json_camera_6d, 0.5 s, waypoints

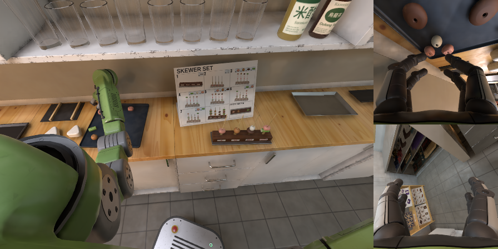R 641 434 385, 43 89 14, -70 23 68, 126, tips 18 -74 147, 18 74 147, -18 74 147, -18 -74 147. L -470 -122 853, -50 28 82, -48 69 -53, 36, tips 18 26 147, 18 -26 147, -18 -26 147, -18 26 147. Base. Head 19 52. Camera 671, 0 -61 -79
{"right": {"position": [0.641, 0.434, 0.385], "rotation": [-0.574, 0.390, -0.720, -0.698, 0.226, 0.679], "gripper": 0.126, "thumb": [0.018, -0.074, 0.147], "index": [0.018, 0.074, 0.147], "middle": [-0.018, 0.074, 0.147], "ring": [-0.018, -0.074, 0.147]}, "left": {"position": [-0.470, -0.122, 0.853], "rotation": [0.717, 0.663, 0.214, -0.482, 0.695, -0.534], "gripper": 0.036, "thumb": [0.018, 0.026, 0.147], "index": [0.018, -0.026, 0.147], "middle": [-0.018, -0.026, 0.147], "ring": [-0.018, 0.026, 0.147]}, "base": [0.000, 0.000, 0.000], "head": [0.340, 0.912]}

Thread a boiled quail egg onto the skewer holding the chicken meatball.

{"right": {"position": [0.641, 0.434, 0.385], "rotation": [-0.574, 0.389, -0.721, -0.700, 0.224, 0.678], "gripper": 0.126, "thumb": [0.018, -0.074, 0.147], "index": [0.018, 0.074, 0.147], "middle": [-0.018, 0.074, 0.147], "ring": [-0.018, -0.074, 0.147]}, "left": {"position": [-0.468, -0.103, 0.875], "rotation": [0.721, 0.658, 0.217, -0.475, 0.697, -0.537], "gripper": 0.034, "thumb": [0.018, 0.024, 0.147], "index": [0.018, -0.024, 0.147], "middle": [-0.018, -0.024, 0.147], "ring": [-0.018, 0.024, 0.147]}, "base": [0.000, 0.000, 0.000], "head": [0.342, 0.912]}
